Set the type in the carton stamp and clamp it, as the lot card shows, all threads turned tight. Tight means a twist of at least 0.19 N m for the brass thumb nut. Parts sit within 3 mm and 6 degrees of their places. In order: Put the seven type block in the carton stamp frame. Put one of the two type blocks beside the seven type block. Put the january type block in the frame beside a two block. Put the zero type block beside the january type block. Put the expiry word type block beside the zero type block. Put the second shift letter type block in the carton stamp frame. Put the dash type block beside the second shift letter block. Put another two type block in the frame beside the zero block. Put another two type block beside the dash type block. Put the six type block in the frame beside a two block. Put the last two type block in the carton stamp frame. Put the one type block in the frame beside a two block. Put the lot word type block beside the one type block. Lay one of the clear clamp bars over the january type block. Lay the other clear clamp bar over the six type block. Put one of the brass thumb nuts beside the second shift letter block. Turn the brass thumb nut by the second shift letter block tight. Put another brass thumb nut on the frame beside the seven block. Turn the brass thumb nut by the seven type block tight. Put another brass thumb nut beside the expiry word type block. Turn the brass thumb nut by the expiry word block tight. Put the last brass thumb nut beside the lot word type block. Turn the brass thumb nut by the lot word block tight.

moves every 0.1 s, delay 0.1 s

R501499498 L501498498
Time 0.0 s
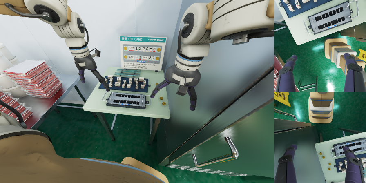C546 R535569306500600500408500539126t500426646i500574647e559483248 L451575335500600500592500461126t500575646i500426647e407492303 E523545

B499503496
B496510485
L499499499 B493520472
B490529459
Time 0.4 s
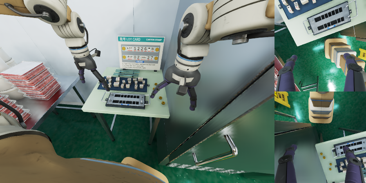C546 R535569306500600500408500539126t500426646i500574647e558483249 L451574335500600500592500461126t500575646i500426647e406492302 E523545

B488537448
B486542442
B485546436
R500499499 B486546436
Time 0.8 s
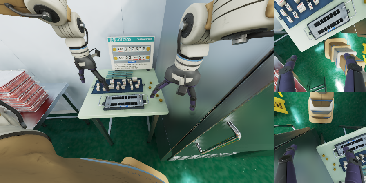C546 R535569306500600500408500539126t500426646i500574647e559483248 L451575335500600500592500461126t500575646i500426647e407492303 E523545

B486543440
B487539446
B489532456
B492522470
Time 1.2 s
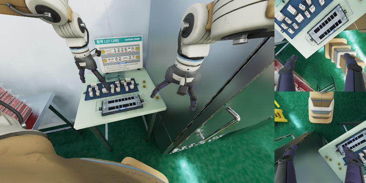C546 R535569306500600500408500539126t500426646i500574647e561483249 L452575335500600500592500461126t500575646i500426647e409492302 E523545

B495513482
hold
hold
hold
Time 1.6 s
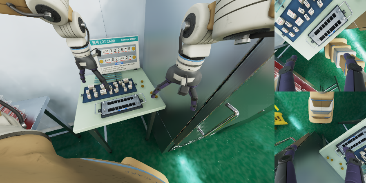C546 R536569306500600500408500539126t500426646i500574647e560483248 L452575335500600500592500461126t500575646i500426647e409492303 E523545

hold
hold
hold
hold
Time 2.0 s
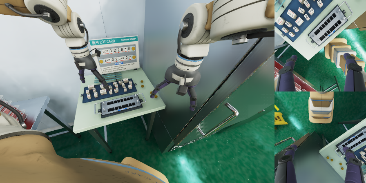C546 R535569306500600500408500539126t500426646i500574647e559483248 L451575335500600500592500461126t500575646i500426647e408492303 E523545

hold
R501497498 L501497498
R500492498e505498506 L500492498e504487496
R500484498e509492510 L500484498e507474492
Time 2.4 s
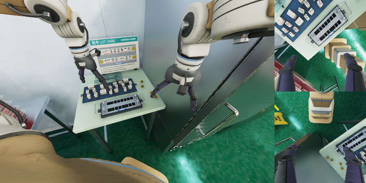C546 R535569306500600500408500539126t500426646i500574647e559483248 L451574335500600500592500461126t500575646i500426647e407492303 E523545

R501479498e508488510 L501477498e507469492
R501474498e505486508 L501473498e507468491
R500474499e502486507 L500474499e506471493
R500477498e501486507 L500476499e505474496
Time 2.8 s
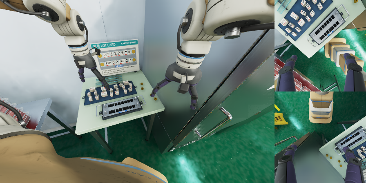C546 R535567306500600500408500539126t500426646i500574647e563486251 L451573335500600500592500461126t500575646i500426647e410488299 E523545

R500480498e501486507 L501479499e504477498
R501480498e500486506 L501479498e504477499
R501479498e500486506 L501478498e505476498
R501478498e500486506 L500478498e505476497
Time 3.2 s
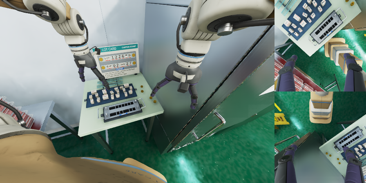C546 R535567306500600500408500539126t500426646i500574647e565487254 L451573335500600500592500461126t500575646i500426647e413484297 E523545

R501479498e500486506 L501479498e504477498
R500480498e500488507 L501480498e505477499
R500482499e501489509 L501481499e505477499
R501487498e503492511 L500485498e503480503
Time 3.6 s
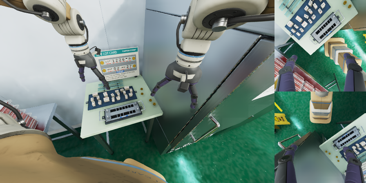C546 R535567306500600500408500539126t500426646i500574647e566490256 L452573336500600500592500461126t500575646i500426647e414484296 E523545

R501493498e502499510 L500492498
Re499503506
hold
hold
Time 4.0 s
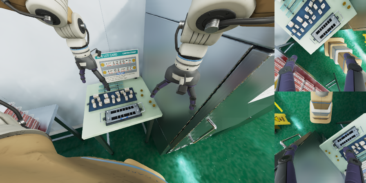C546 R535570306500600500408500539126t500426646i500574647e567493259 L451575336500600500592500461126t500575646i500426647e414483296 E523545

hold
hold
L500498499500499500500
L495497502501495499500
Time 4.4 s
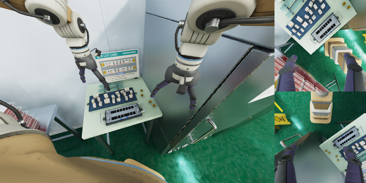C546 R535569306500600500408500539126t500426646i500574647e567493259 L451575336500600500592500461126t500575646i500426647e414483296 E523545

L487495505503489497500
L479494507504483495500e480505490
L473495507503478494500e476506488
L469496507503473493500e471511487
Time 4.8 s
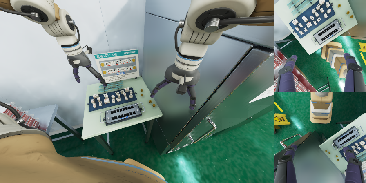C546 R535569306500600500408500539126t500426646i500574647e567493259 L444573339505600504598495480126t500575646i500426647e408484293 E523545

L465499507503468490500e464517484
L464506504501466488500e462523484
L465513501498463486500e461530485
L471522498495463485500e463537488
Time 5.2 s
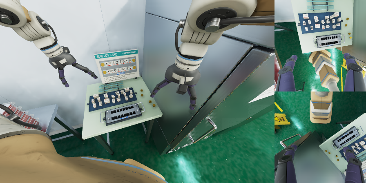C546 R535569306500600500408500539126t500426646i500574647e567493259 L428576342521597512590476535126t500575646i500426647e388496284 E523545

L481530495492464484500e465544491
L494537493489466483500e470551497
L508543491486469483500e477555504
L523546490483472484500e485559512
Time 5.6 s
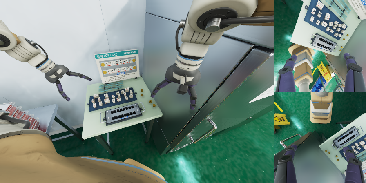C546 R536569307500600500408500539126t500426646i500574647e568493260 L425593340540591512552467579126t500575646i500426647e375517282 E523545

L537545488480477486500e493558520
L548541487480482489500e504554528
L555535486480487493500e513548533
L556527486482491497500e520538538
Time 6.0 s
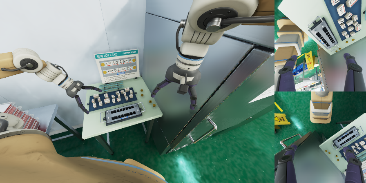C546 R536569307500600500408500539126t500426646i500574647e568493259 L445611335553584498522488597126t500575646i500426647e376541293 E523545

L555522485484494501500e527527539
L549516485487497504500e531516539
L541512487491498508500e533507536
L532509490494499510500e534500533
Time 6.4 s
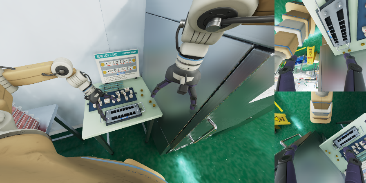C546 R535569306500600500408500539126t500426646i500574647e568493259 L466620329549586484516509598126t500575646i500426647e388549309 E523545

L524507492497499512500e535494531
L517505496500499512500e532487526
L511502499501499512500e529487520
L506500502502499511500e526488516
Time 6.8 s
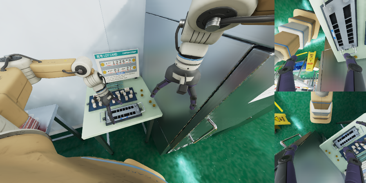C546 R535569306500600500408500539126t500426646i500574647e567493259 L473623328536592482512514598126t500575646i500426647e399546319 E523545

L503500502503499509500e521487513
L501499502503499507500
L500498501502499504500
L500499500501500502500
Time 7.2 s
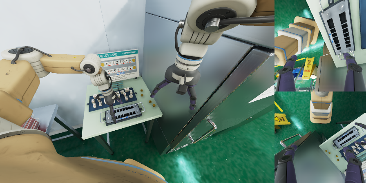C546 R535569306500600500408500539126t500426646i500574647e567493259 L474623330524596486509512599126t500575646i500426647e407541324 E523545

hold
hold
L501498498
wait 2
L501497497
hold
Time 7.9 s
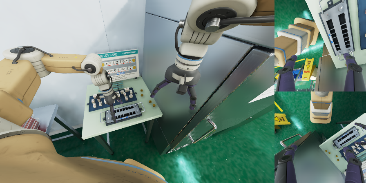C546 R535569306500600500408500539126t500426646i500574647e567493259 L474624330523596486509512599126t500575646i500426647e408541324 E523545

L501497497
hold
hold
R507513491 L511511493502489504500t500498500i500502500e515503507
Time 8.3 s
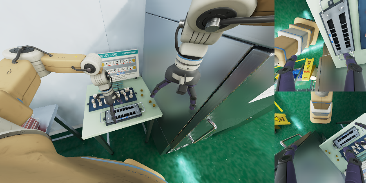C546 R535569306500600500408500539126t500426646i500574647e567493259 L474623329523596487509512599126t500575646i500426647e408541324 E523545

R513528483 L522524487504478508500t500488500i500512500e534510513
R519538478 L530532483504472512500t500488500i500512500e553516516
R520543476 L532534482504470514500t500489500i500511500
R520545475 L527529484503474513500t500493500i500511500
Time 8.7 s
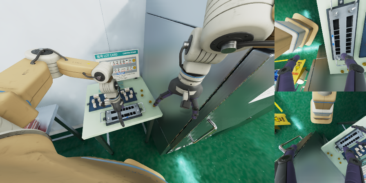C546 R540580301500600500408500539126t500426646i500574647e579497262 L482633325515599495481507598112t500565646i500436647e423545329 E523545

R518544475 L519521487502480510500t500494500i500511500e552507501
R517545475 L509511492501489505500t500495500i500511500e532501499
R519545475 Lt500495500i500511500e511499499
R519545475 Lt500493500i500511500
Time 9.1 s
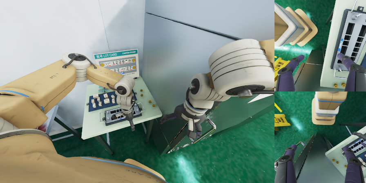C546 R549604289500600500408500539126t500426646i500574647e592511266 L489643321500600501452500588090t500556646i500450647e444549331 E523545

R519544477 L500499499500500500500t500492500i500511500
R519545476e518530502 Lt500492500i500511500
R520544476e515531501 Lt500492500i500512500
R520545475e516534500 Lt500492500i500512500
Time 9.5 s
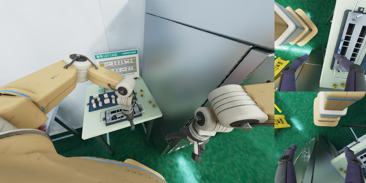C546 R556622281500600500408500539126t500426646i500574647e598521267 L490643321500600500452500588070t500548646i500461647e444549331 E523545

R519545475 Lt500492500i500506500
R518544476 Lt500489500i500506500
R519544477e524548487 Lt500488500i500504500
R519544476e528553479 Lt500495499i500502499
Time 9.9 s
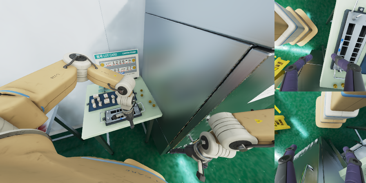C546 R566644269500600499408500539126t500426646i500574647e608542265 L490643321500600500452500588047t500535647i500471647e444549331 E523545

R520546475e527554472 Lt500492498i500515496
R519544476e524547468 Lt500496500i500501500
R518545475e520544464 Lt500490498i500512497
R516545474e517541461 Lt500499501i500494502
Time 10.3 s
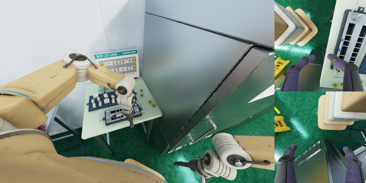C546 R574665259500600499408500539126t500426646i500574647e618564252 L489643321500600500452500588031t500527646i500479646e443549331 E523545

R514545472e512537461 Li500495501
R510543471
R507542468e502530466
R503541467e499529467
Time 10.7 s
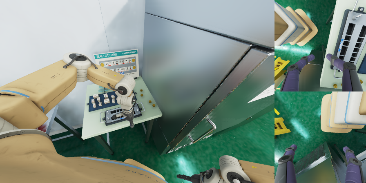C546 R579683248500600499408501539126t500426646i500574647e620576240 L489643321500600500452500588033t500526646i500476646e443549331 E523545

R499540464e495528467
R495538463e491526470
R493537462e487526470
R490535462
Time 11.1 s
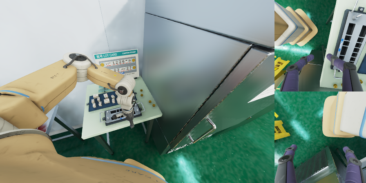C546 R580703231501600499408501539126t500426646i500574647e616592223 L489643321500600500452500588035t500526646i500475646e444549331 E523545

R489535461e480525474
R488536460e475525473
R489535460
R489534460
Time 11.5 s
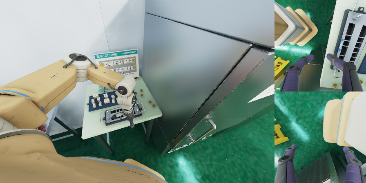C546 R576718216500600499408501539126t500426646i500574647e609600214 L489643321500600500452500588035t500526646i500475646e444549331 E523545

R489533462 L499499499
R491526470
R494519477
R498510487
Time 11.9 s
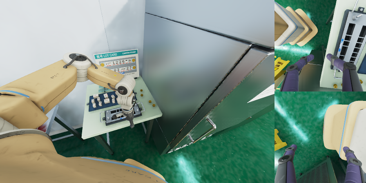C546 R572732200500600500408500539126t500426646i500574647e592609205 L490643321500600500452500588035t500526646i500475646e444549331 E523545

R499502495
hold
hold
hold
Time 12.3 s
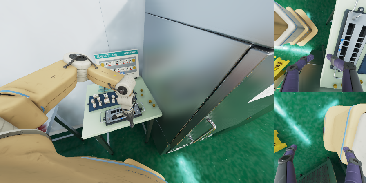C546 R571735197500600500408500539126t500426646i500574647e587611202 L490643321500600500452500588035t500526646i500475646e444549331 E523545

hold
L498499500
L497499500
R499498499 L498499500
hold
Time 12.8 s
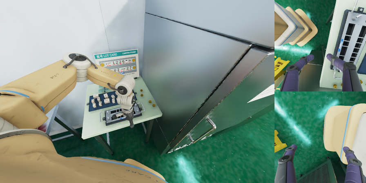C546 R571735197500600500408500539126t500426646i500574647e588611202 L489643321500600500452500588035t500526646i500475646e443549331 E523545

hold
L499499499
B504505495
B512515485
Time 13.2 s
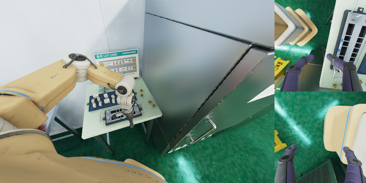C546 R571735197500600500408500539126t500426646i500574647e588611203 L489643322500600500452499588035t500526646i500475646e443549331 E523545

B521526474
R498498503 B529535465
B534540459
B537543455
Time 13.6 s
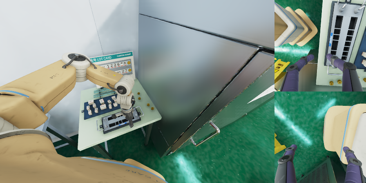C545 R571735198500600500408500539126t500426646i500574647e590611203 L488643322500600501452499588035t500526646i500475646e442549329 E523545

B535542457
B532539461
B526531469
B518521479
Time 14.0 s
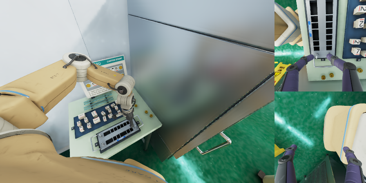C546 R572735196500600500408501539126t500426646i500574647e588611201 L489643321500600500452500588035t500526646i500475646e444549330 E523545

B508510490
hold
hold
hold
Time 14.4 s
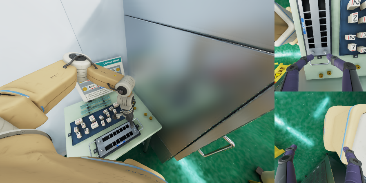C546 R571735196500600500408500539126t500426646i500574647e587611202 L489643321500600501452499588035t500526646i500475646e443549332 E523545

hold
hold
hold
hold
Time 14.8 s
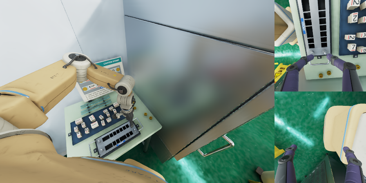C546 R571735197500600500408500539126t500426646i500574647e588611202 L489643321500600500452500588035t500526646i500475646e443549331 E523545

E501500
E516504
E542511
E567517
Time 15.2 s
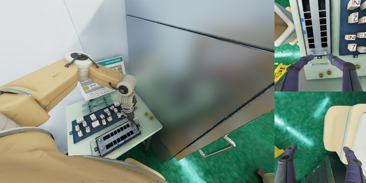C546 R570735194500600500409500542126t500426646i500574647e587611200 L492643322500600500455500589035t500526646i500475646e447549333 E525546

E575520
E561516
hold
hold
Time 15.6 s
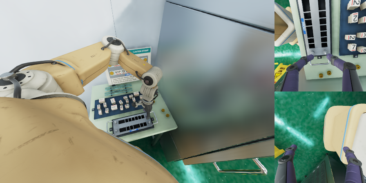C551 R556733177500600500426500567126t500426646i500574647e574609177 L520641322500600500483500599035t500526646i500475646e480547346 E542550

hold
hold
hold
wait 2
L491499510
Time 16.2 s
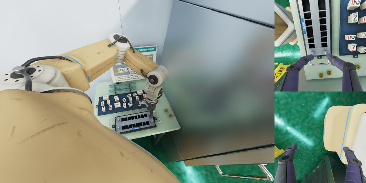C551 R555733176500600500427500568126t500426646i500574647e573609176 L522641322500600500485500599035t500526646i500475646e482547347 E543550

L482499522
L475498531
L471498535500501500500
L470499537
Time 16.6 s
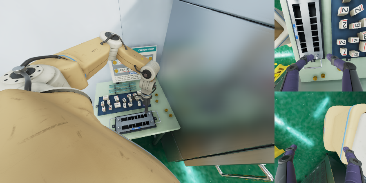C551 R555733176500600500427500568126t500426646i500574647e573609176 L514641332500600500485500599035t500526646i500475646e473546350 E543550

L472499536
L479498527
L484498519
L491499510
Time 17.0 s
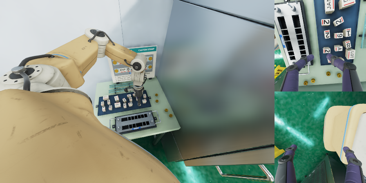C551 R556733176500600500427500568126t500426646i500574647e573609176 L503641346500600500486500599035t500526646i500475646e459545353 E543550

hold
hold
L500499498
hold
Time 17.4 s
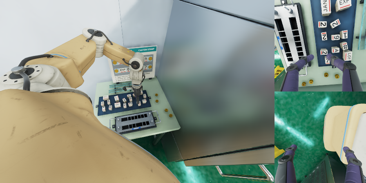C551 R556733176500600500427500568126t500426646i500574647e573609176 L502641348500600500486500599035t500526646i500475646e456544353 E543550

hold
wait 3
L501499499
hold
hold
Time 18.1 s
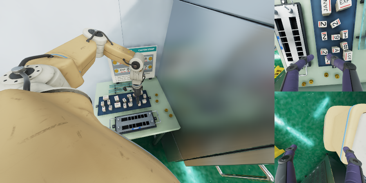C551 R556733176500600500427500568126t500426646i500574647e573609176 L502641348500600500486500599035t500526646i500475646e457545353 E543550

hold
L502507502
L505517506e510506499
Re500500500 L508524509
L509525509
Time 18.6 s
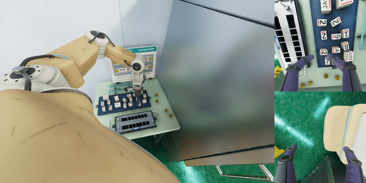C551 R556733176500600500427500568126t500426646i500574647e574609176 L503645349500600500486500599035t500526646i500475646e459546353 E543550

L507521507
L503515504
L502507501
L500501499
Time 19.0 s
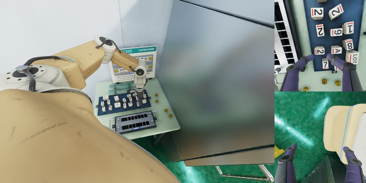C551 R555733176500600500427500568126t500426646i500574647e573609176 L506656352500600500486500599035t500526646i500475646e464552351 E543550

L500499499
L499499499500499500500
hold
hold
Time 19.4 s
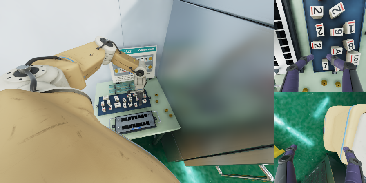C551 R555733176500600500427500568126t500426646i500574647e573609176 L506656353500600500486500599035t500526646i500475646e464552351 E543550

L504498502500481500500
L509498504500462500500
L510498504500456500500
L510498504501455500500
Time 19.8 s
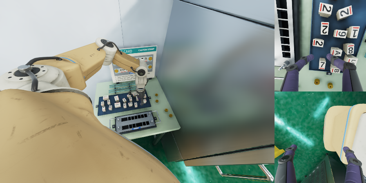C551 R556733176500600500427500568126t500426646i500574647e573609176 L509656354500600500451500587035t500526646i500475646e466555350 E543550

L509498505501454500500
L509498505500455499500
L509498504500456499500
L509498504500456500500
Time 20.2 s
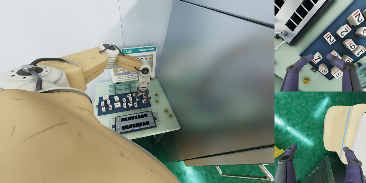C551 R555733176500600500427500568126t500426646i500574647e573609176 L513655356500600500407500536035t500526646i500475646e468558349 E543550

L510499504500461500500
L508500503501468500500
L504500502501482500500
L501500500500494500500
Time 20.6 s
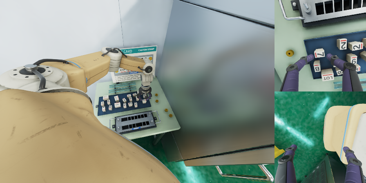C551 R555733176500600500427500568126t500426646i500574647e573609176 L517656358500600500401500484035t500526646i500475646e472561347 E543550

Le502497500
hold
hold
hold
